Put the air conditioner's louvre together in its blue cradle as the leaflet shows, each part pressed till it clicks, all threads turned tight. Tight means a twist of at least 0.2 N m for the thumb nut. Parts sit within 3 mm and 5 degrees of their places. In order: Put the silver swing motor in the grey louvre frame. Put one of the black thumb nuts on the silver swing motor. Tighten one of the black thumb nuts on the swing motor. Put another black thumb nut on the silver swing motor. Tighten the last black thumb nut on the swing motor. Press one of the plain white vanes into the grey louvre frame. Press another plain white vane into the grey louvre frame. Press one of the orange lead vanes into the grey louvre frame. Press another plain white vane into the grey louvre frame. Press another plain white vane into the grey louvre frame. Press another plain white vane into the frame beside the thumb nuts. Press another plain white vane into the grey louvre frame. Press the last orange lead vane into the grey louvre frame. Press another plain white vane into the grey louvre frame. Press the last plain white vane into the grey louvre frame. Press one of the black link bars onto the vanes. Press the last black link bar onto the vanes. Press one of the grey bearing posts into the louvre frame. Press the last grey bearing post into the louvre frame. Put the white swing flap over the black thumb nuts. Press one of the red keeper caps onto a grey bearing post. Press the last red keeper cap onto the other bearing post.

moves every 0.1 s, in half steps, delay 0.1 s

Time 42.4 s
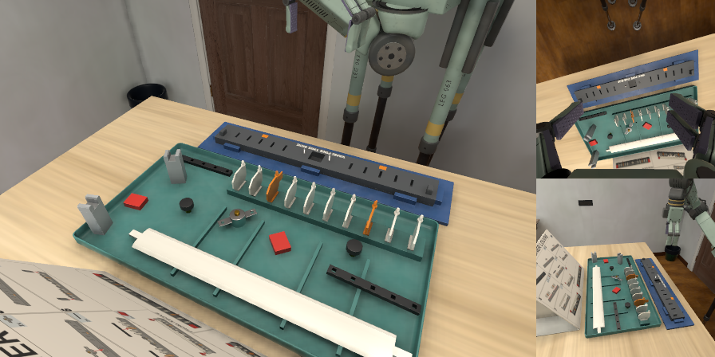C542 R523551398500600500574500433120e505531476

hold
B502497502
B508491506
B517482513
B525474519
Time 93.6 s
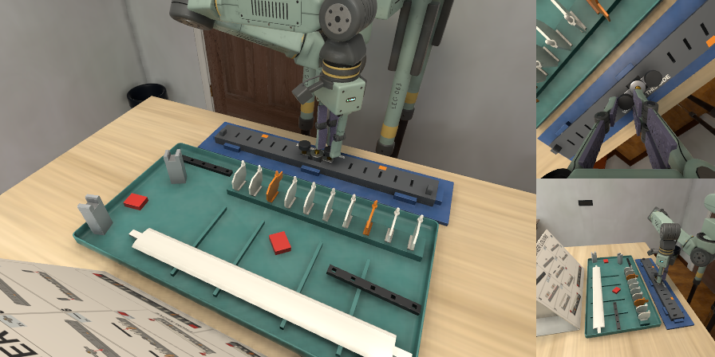C542 R531599386500600500485500599024e462546445

R500502500500570500500
hold
R500502500500504500500
hold
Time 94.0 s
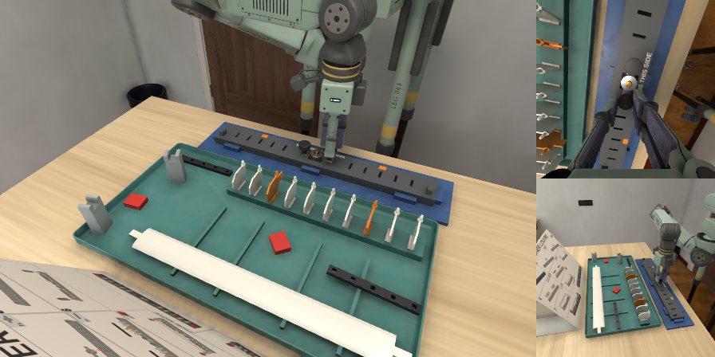C542 R531599386500600500527500596024e464542447

hold
R500502500500450500510
R500502500500400500509
R500502500500378500500e477576458
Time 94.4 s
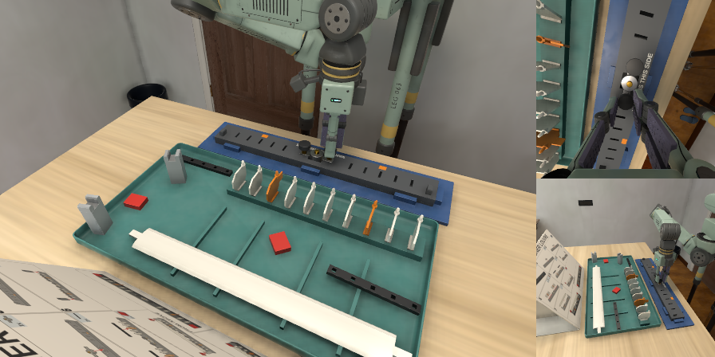C542 R531599386500600500504500600028e461548444

R500500500498376501500e484568461
R500500500498378501500e492540477
R500500500501378502500e498510492
R500500500501376502500e503492501
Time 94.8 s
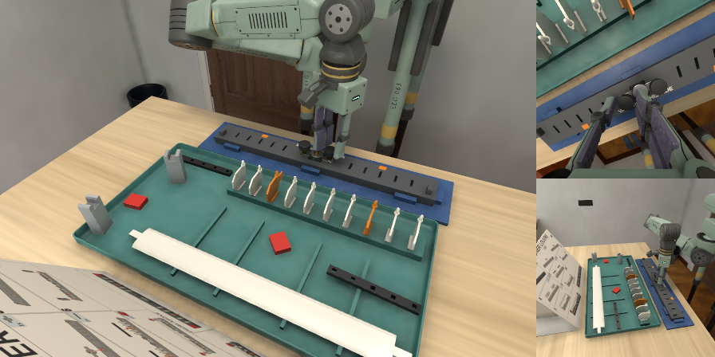C542 R531599386500600499433501574033e459557439

R500500500500378500500e501498502
R500500500500378500500e498502501
R500500500500376500500e500500500
R500500500501376502500e500496500
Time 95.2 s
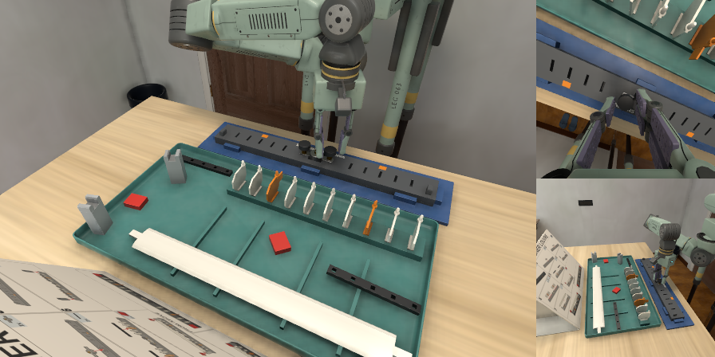C542 R531599386500600499400500494033e459557439

R500500500500378500500e502494504
R500500500500378500500e499504498
R500500500500378500500e498506496
R500500500500378500500e501502497
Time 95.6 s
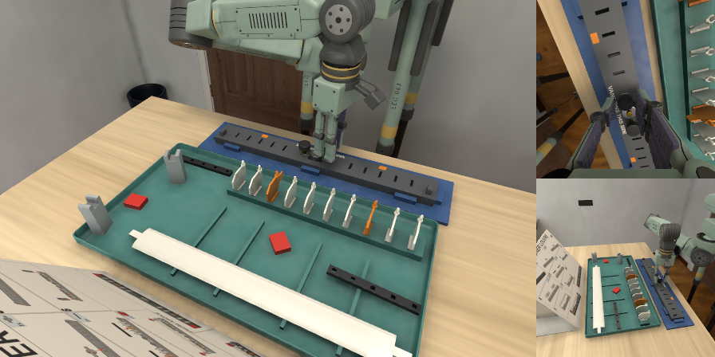C542 R531599386500600500443500418033e459557438

R500500500498378501500e502494504
R500500500498376501500e500502500
R500500500500376500500e499504498
R500500500501376502500e500498500
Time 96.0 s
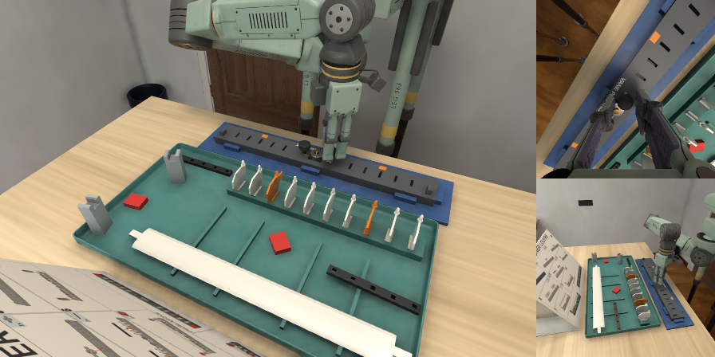C542 R531599386500600499538499407033e459557438

R500500500501376502500e501494502
R500500500500378500500e501498502
R500500500500378500500e499504498
R500500500500376500500e501502497
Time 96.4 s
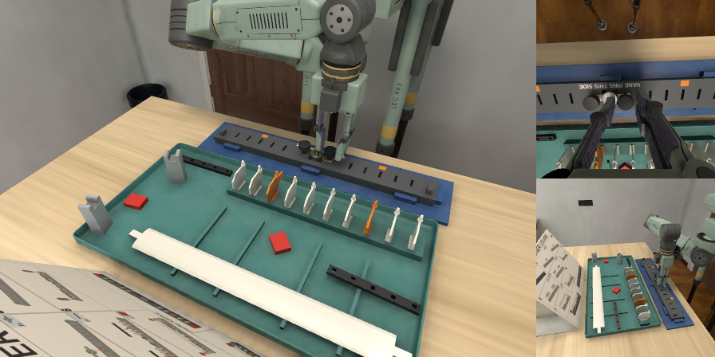C542 R531599386500600499596500472033e459557438

R500500500500378500500e497524486
R500500500500376500500
R500502500498394501485
R500502500501476502500e502508490
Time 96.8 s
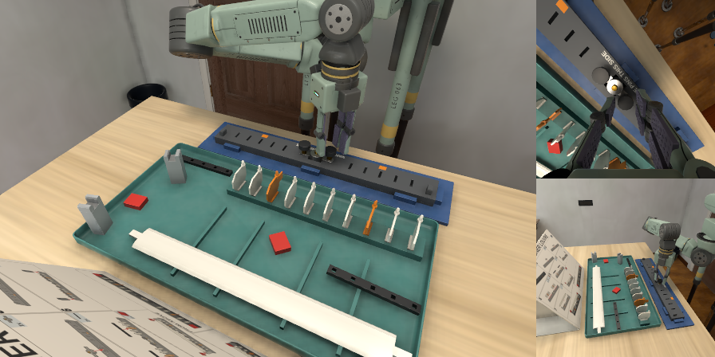C542 R531599386501600499583500556033e458566433

R500500500501566502500
R500498500500614500500
R500500500499626498500e511426546
R500498500500622500500
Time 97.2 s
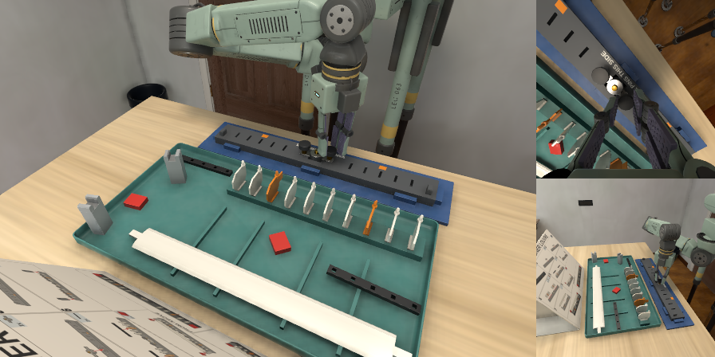C542 R531599386500600500599500515024e460555440

R500500500500624500500e515444533
R500500500499624498500e511468521
R500498500500622500500e505484509
R500498500500624500500e500500500
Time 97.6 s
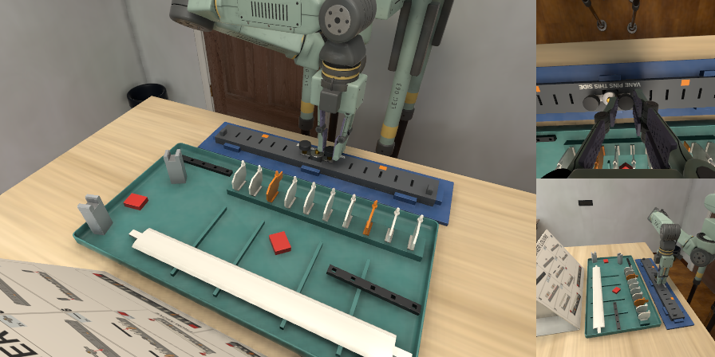C542 R531599386500600500573500432024e462546444

R500500500499622498500e496512497
R499498498499622498500e498502501
R499498498500622500500e501496502
R500500500500626500500e499500503
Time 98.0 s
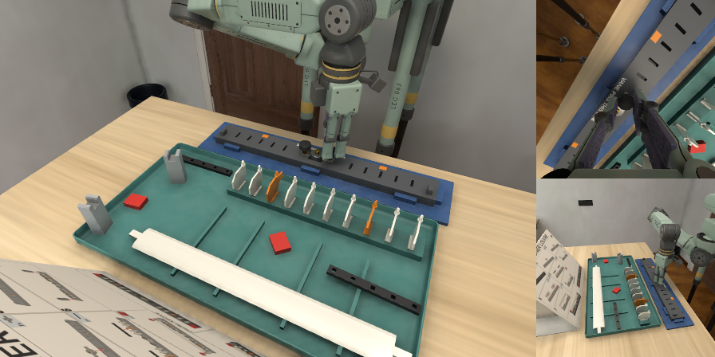C542 R531599386500600500506500400024e462547444

R500500500498624501500e498502501
R500500500498624501500e498500501
R499500498500624500500e498500501
R499500498500626500500e497504499
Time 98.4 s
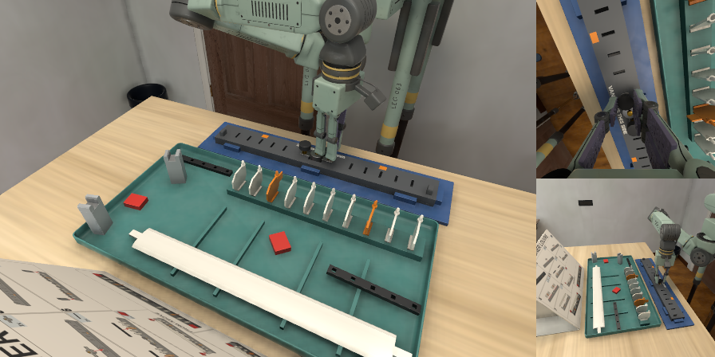C542 R531599386500600500418500443024e462547444

R499500498498622501500e500496504
R497500499498622501500e501496506
R497500499498624501500e498502501
R497498499500622500500e496508497
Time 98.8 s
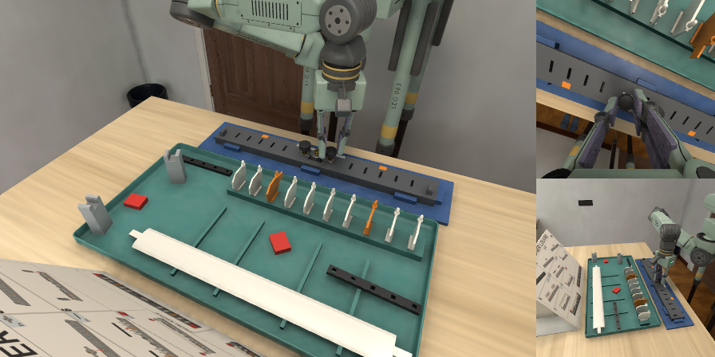C542 R531599386500600500404500528024e462547444

R497498499500624500500e501498502
R500500500500622500500e502494504
R500500500498622501500e500496504
R500500500498624501500e507478512
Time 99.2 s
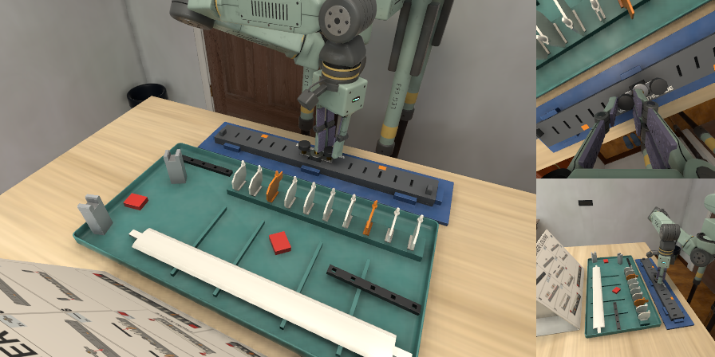C542 R531600386500600500462500592024e462546444

R500500500499614498500e507482512
R498498501499574498500e502494508
R500498500500528500500
hold
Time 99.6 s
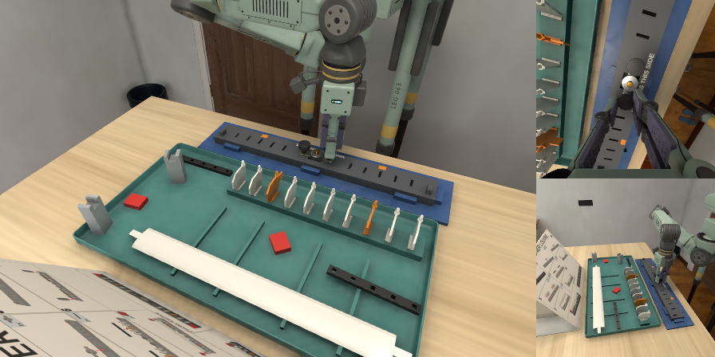C542 R531599386500600499526501596024e463544446

R500498500500500500500
hold
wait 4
R500496500500450500510
R500496500500400500509e479562466
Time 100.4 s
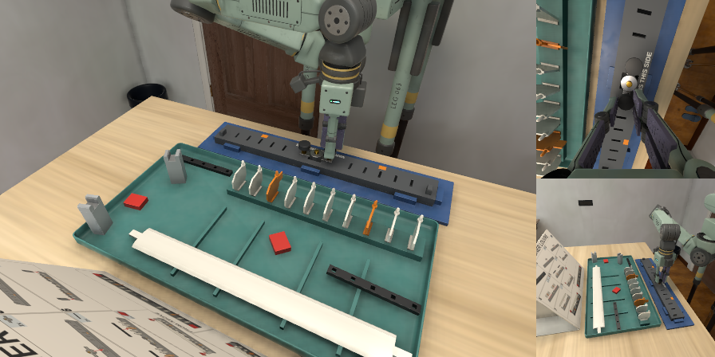C542 R531600386500600500527500596024e463544446

R500500500500380500500
R500502500500378500500e487554468
R500502500499378503500e495520487
R501500502499378503500e499508494
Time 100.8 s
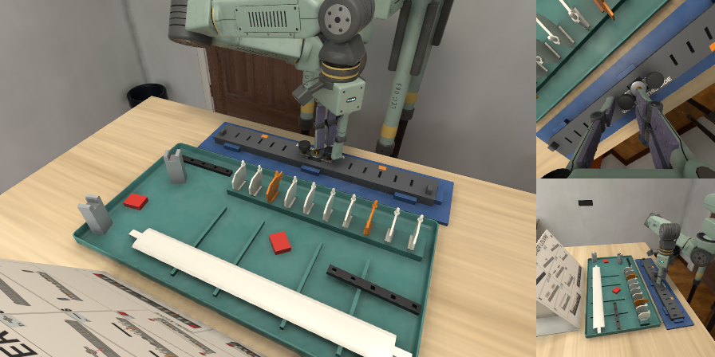C542 R531599386500600499441501581033e459556439

R500500500501378502500e499502498
R500500500500378500500e500502500
R500500500500374500500e500496504
R500500500500376500500e499504498
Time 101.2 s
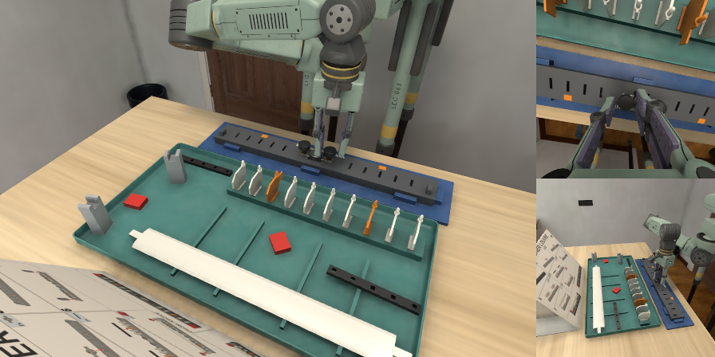C542 R531599386500600499400500505033e459557438

R500500500501378502500e499502498
R500500500500378500500e502494504
R500500500500376500500e503496501
R500498500500378500500e500500500
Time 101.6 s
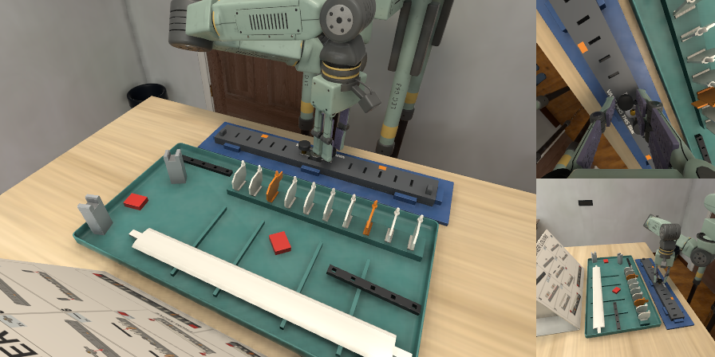C542 R531599386500600499434500425033e459557438

R500500500500380500500e499504498
R500500500500378500500e500500500
R500500500500376500500e502494504
R500500500499376503500e500498500
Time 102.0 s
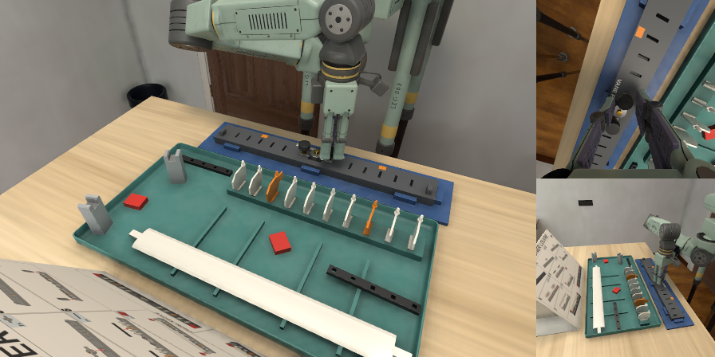C542 R531599386500600500517500401033e459557439

R498500501499378503500e499502498
R500500500500376500500e500500500
R500500500500378500500e499500503
R500500500500376500500e501504497
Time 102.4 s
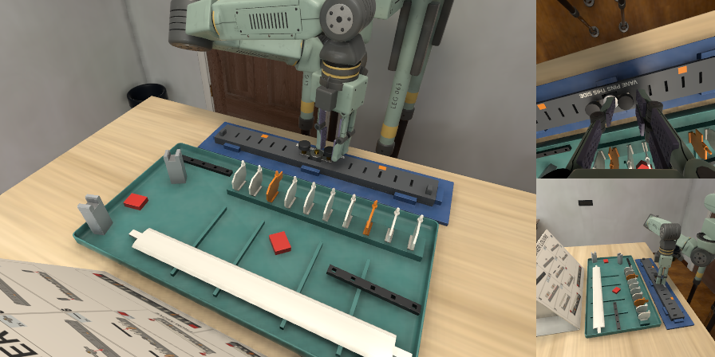C542 R531599386500600499587500451033e459557439

R500500500501376502500e497508495
R500500500501378502500e500502496
R500500500500376500500e498520488
R500500500500392500485
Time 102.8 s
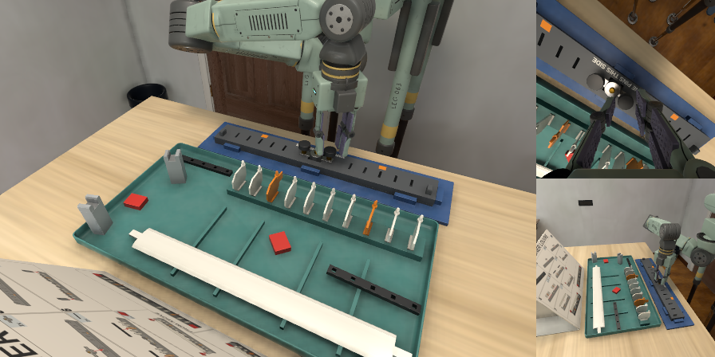C542 R530599386500600500593500537033e459559437

R500500500500476500500
R500502500500568500500e506458524
R500500500500614500500
R500500500500620500500e516426543
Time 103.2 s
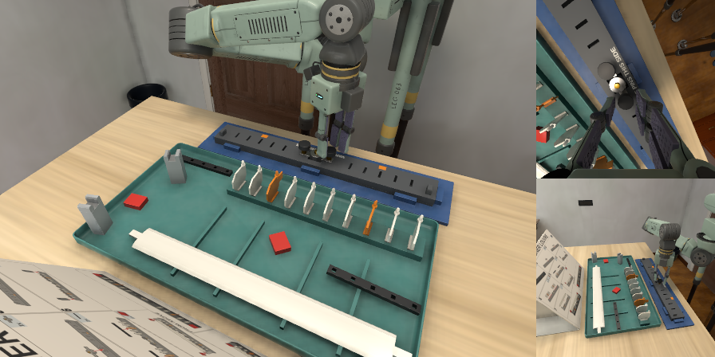C542 R531599386500600500593500536030e460555439

R500500500499624498500e515442537
R500500500499626498500e509470520
R500500500499622498500e504490507
R500500500499622498500e501500502
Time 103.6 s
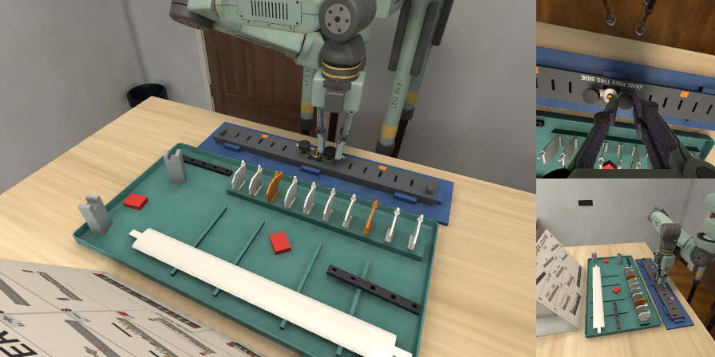C542 R530599386500600499591500460024e462547444

R500500500499622498500e499506498
R502500499499622498500e498508496
R502500499499624498500e502496504
R502500499499622498500e500496504
